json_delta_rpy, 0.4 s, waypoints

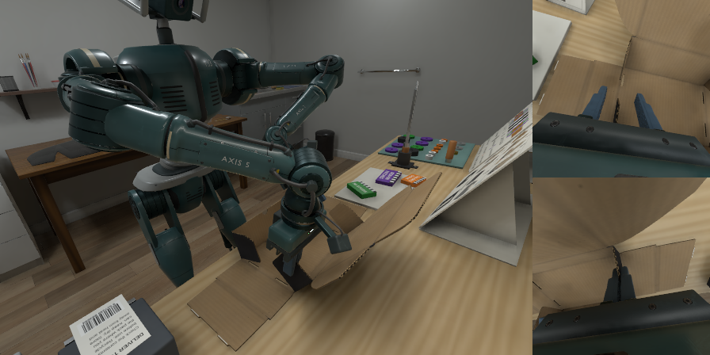R 536 -103 864, -17 -1 -99, 3 -100 0, 2. L 444 125 871, 65 3 -76, 3 -100 -1, 49. Base. Camera 773 -396 1224, -64 65 -41, 73 68 -5

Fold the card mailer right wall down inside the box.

{"right": {"position": {"x": -16.2, "y": -0.8, "z": -7.3}, "rotation": {"roll": 0.2, "pitch": -15.6, "yaw": 0.2}, "grip": 0.00}, "left": {"position": {"x": 12.0, "y": 0.8, "z": -34.1}, "rotation": {"roll": -0.1, "pitch": -0.3, "yaw": 0.0}, "grip": 0.31}}
